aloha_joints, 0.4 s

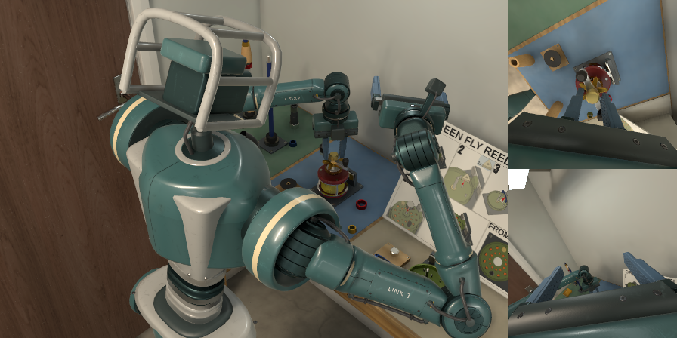R joints 50 48 -3 137 -106 67 31, 410 -155 555, 72 69 -7, 68 -72 -14, 110. L joints 64 25 -63 76 -116 98 98, 539 148 138, -1 0 -100, 81 -59 -1, 32. Torso joints 462. Base. Camera -534 -838 1336, 48 59 -65, 75 -66 -4
[1.112, 0.428, -1.104, 1.321, -2.031, 1.713, 1.704, 0.29, 0.880, 0.844, -0.046, 2.400, -1.845, 1.171, 0.545, 1.00, 0.462, 0.000, 0.000, 0.000]

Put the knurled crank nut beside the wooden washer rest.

[1.175, 0.450, -1.212, 1.319, -1.951, 1.660, 0.814, 0.29, 0.880, 0.845, -0.046, 2.399, -1.844, 1.171, 0.545, 1.00, 0.462, 0.000, 0.000, 0.000]
